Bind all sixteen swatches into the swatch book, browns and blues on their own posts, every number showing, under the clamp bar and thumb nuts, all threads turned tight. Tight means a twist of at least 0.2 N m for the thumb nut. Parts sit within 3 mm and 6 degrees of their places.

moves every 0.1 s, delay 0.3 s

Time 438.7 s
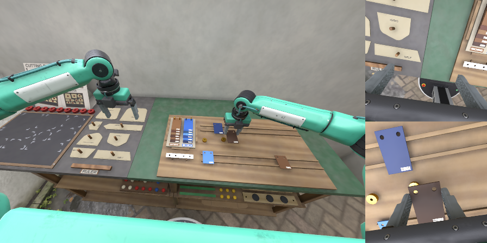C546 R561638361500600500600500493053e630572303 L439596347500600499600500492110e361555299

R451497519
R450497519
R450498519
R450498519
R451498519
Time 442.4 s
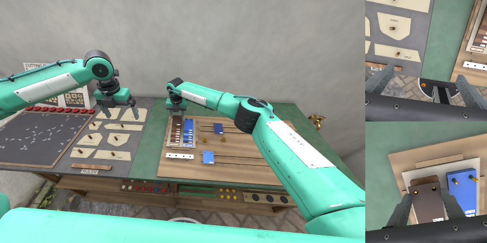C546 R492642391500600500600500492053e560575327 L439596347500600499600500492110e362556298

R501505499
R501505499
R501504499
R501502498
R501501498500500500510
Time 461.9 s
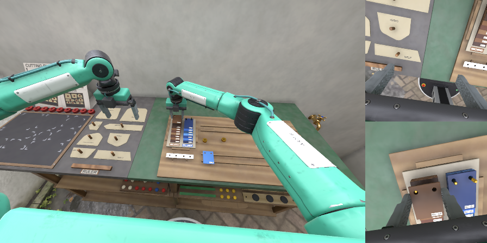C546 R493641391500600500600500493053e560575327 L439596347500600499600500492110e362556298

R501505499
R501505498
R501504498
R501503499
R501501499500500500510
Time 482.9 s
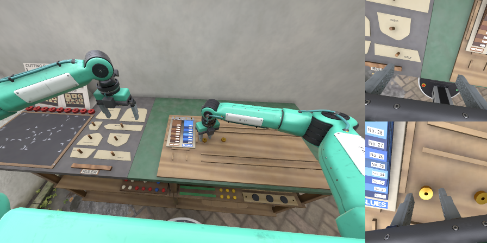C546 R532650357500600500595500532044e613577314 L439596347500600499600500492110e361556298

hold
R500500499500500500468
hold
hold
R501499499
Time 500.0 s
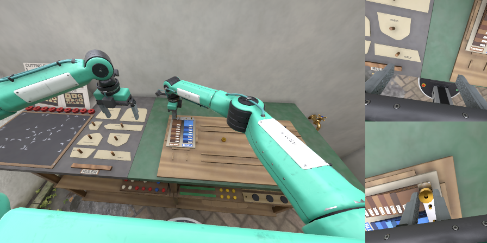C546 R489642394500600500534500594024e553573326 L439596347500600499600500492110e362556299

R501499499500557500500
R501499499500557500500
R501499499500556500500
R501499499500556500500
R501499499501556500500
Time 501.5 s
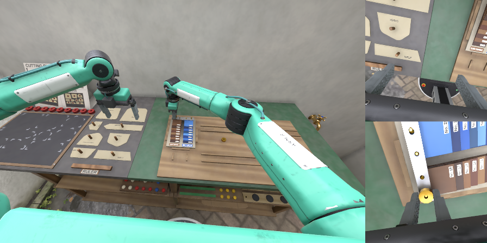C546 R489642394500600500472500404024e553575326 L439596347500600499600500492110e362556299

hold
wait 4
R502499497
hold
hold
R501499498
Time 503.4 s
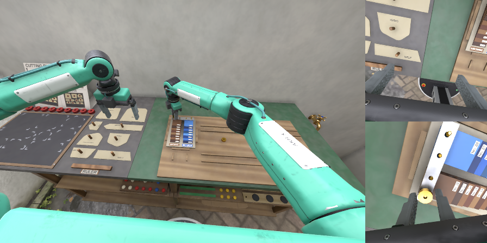C546 R489642394500600500560500420032e553574326 L439596347500600499600500492110e362556298

R501498499500444500500
R501499499500443500500
R501499498500443500500
R501499498500443500500
R501499498500444500500
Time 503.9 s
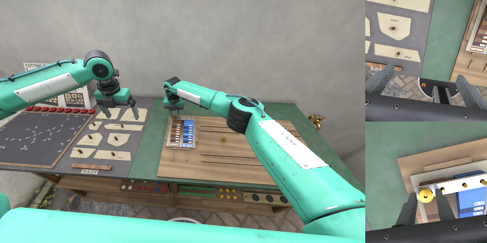C546 R489642394500600500599500510032e553573326 L439596347500600499600500492110e362556298

R501499498500444501500
R501499499500444501500
R501499499500444500500
R501499499500444500500
R501498498500443500500
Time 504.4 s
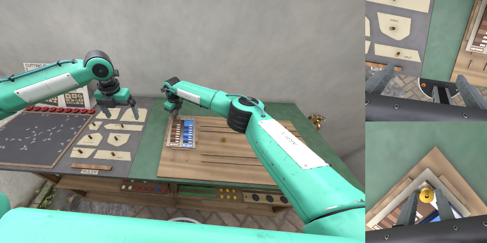C546 R489642393499600500542500591032e554573326 L439596347500600499600500492110e362556298

R501498498500444500500
R501499499500444500500
R501499499500443500500
R501499498500443500500
R501499498500443500500
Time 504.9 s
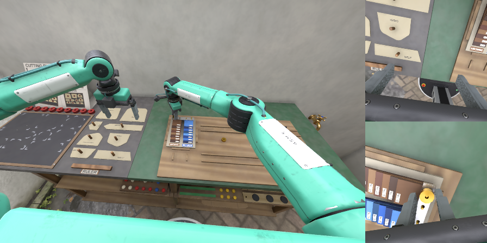C546 R489642393500600500445500583032e553572326 L439596347500600499600500492110e362556298

R502499499500444500500
R501498499500444500500
R501498498500444500500
R501499498501468500480
R501499499501512500500
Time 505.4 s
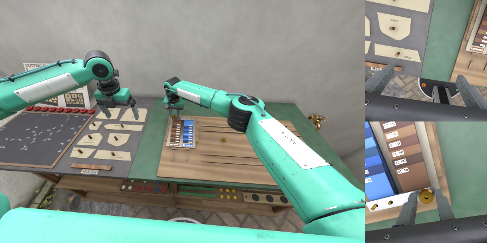C546 R489642394500600500400500495032e553572326 L439596347500600499600500492110e362556298

R501499499500544500500
R501499499500556500500
R501499499500557500500
R502499499500557501500
R502499499500557501500
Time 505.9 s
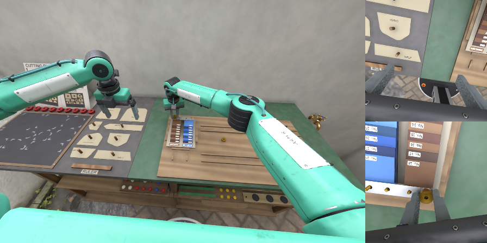C546 R488642394500600500400500496023e553572327 L439596347500600499600500492110e362556299

R502499499500557500500
R502499498500557500500
R502499498501557500500
R502499498500556500500
R502499498500556500500
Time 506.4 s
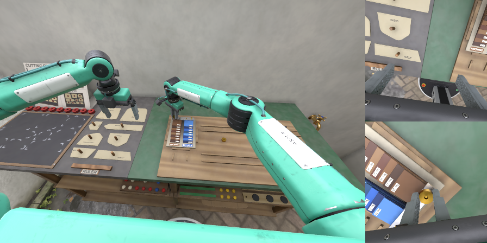C546 R488642394499600500446500584023e553572326 L439596347500600499600500492110e362556299

R502499498500557500500
R502499498500557500500e496506498
R502499497500557500500
R501499497500556500500
R501499497500556500500
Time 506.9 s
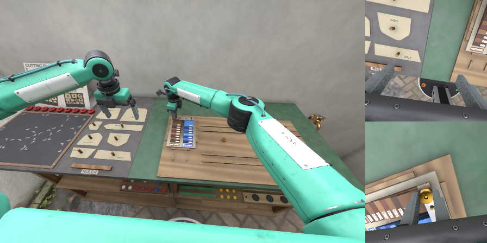C546 R489642394499600500544500590023e554573326 L439596347500600499600500492110e362556298

R501499497500556500500
R501499497500557500500
R501499497500557500500
R500499497500557501500
R500499497500557501500
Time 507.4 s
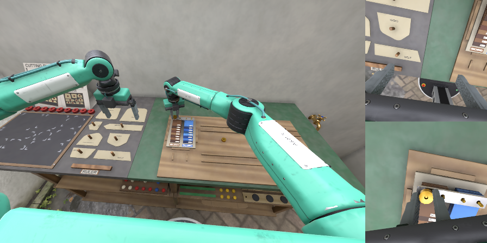C546 R489642394500600500600500509023e554574326 L439596347500600499600500492110e362556298

R500499497500556501500
R500499497500557501500
R500499497500556501500
R499499498500557501500
R499499498500556501500
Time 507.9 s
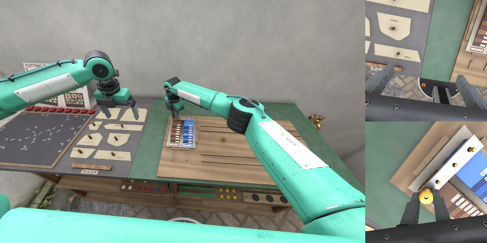C546 R489642394500600501559501419023e554575326 L439596347500600499600500492110e362556298

R499499498500557501500
R499499498500544501500
R500499498500522501500
hold
hold
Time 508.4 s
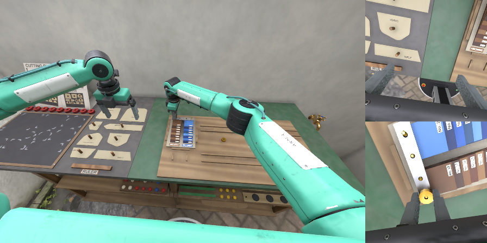C546 R489642394500600500462500407023e554575326 L439596347500600499600500492110e362556298

hold
R500499499500477500510
R499499499500454500509
R500499499500444500500
R501498498500444500500
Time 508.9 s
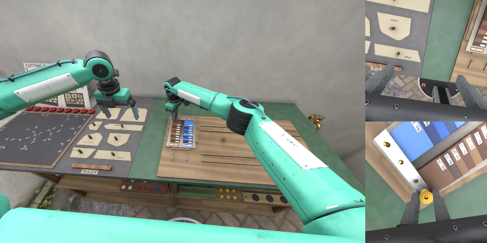C546 R489642394500600500455500411023e553575326 L439596347500600499600500492110e362556298

R502498498500444500500
R502499499500443500500
R501499499500444500500
R501498498500443500500
R501498498500443500500
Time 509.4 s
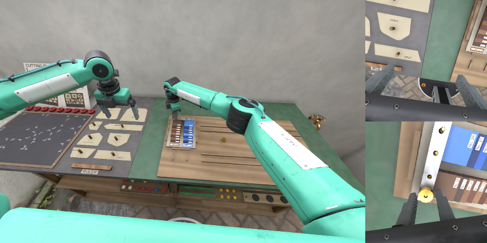C546 R489642393500600500551500414032e553575326 L439596347500600499600500492110e362556298

R501499499500443500500
R501499499500444500500
R501499499500444500500
R501498498500443500500
R501498498500444500500
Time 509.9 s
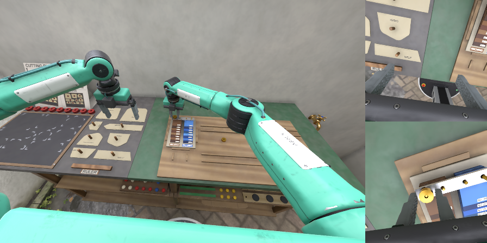C546 R489642394500600500600500500032e553574326 L439596347500600499600500492110e362556298

R501499498500444500500
R501499499500443500500
R501499499500443500500
R501499499500444500500
R501499498500443500500
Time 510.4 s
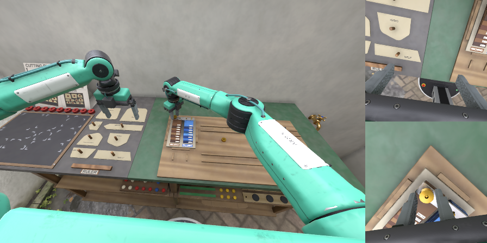C546 R489642393500600500552500586032e553573326 L439596347500600499600500492110e362556298

R502499498500444500500
R502499498500443500500
R501499499500443500500
R501498499500444500500
R501498498500443500500
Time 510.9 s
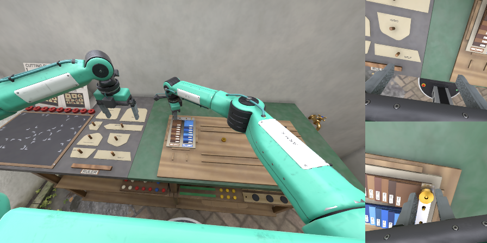C546 R489642393500600501453499588032e554572326 L439596347500600499600500492110e362556298

R501499498500444500500
R501499499500444500500
R501499499500443499500
R501498498500450499480
R501498498500489500500
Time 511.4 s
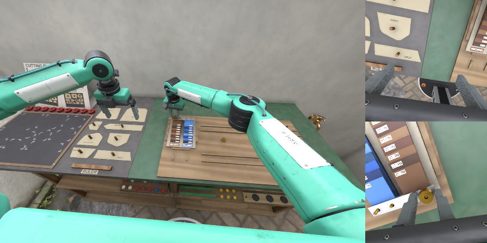C546 R489642394499600501400499506032e554572327 L439596347500600499600500492110e362556298

R501499499500531500500
R501499499500552500500
R501499499500556501500
R501499499500557501500
R501499499500557500500
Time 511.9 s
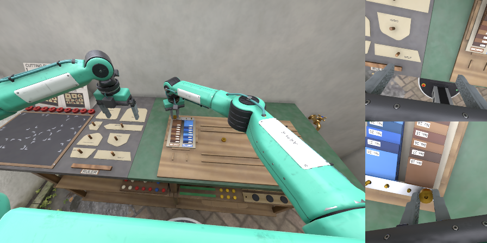C546 R489642394500600500401500486023e553572327 L439596347500600499600500492110e362556299

R501499499501557500500
R501499499501557500500
R501499499500557500500
R502499499500557501500
R502499499501556501500
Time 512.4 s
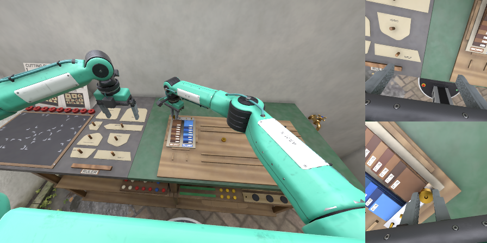C546 R489642394500600500437500578023e553572326 L439596347500600499600500492110e362556299

R502499499501556500500e497506499
R502499498500556500500
R501499498500557500500
R501499498500556500500
R501499498500556500500
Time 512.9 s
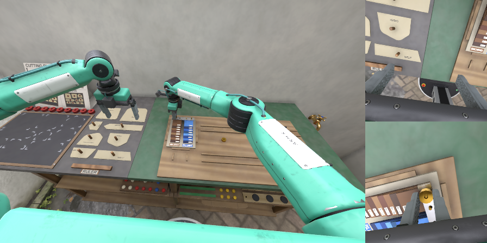C546 R489642394499600500534500594023e554574326 L439596347500600499600500492110e362556298

R501499498500556500500
R501499498500557500500
R501499498500556500500
R501498498500557500500
R501498498500556500500
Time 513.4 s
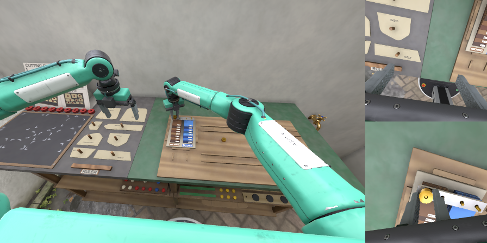C546 R489642394500600500598500520023e554574326 L439596347500600499600500492110e362556298

R501498498500556500500
R501498498500557500500
R501498498500556500500
R501498498501557500500
R501498498501557500500
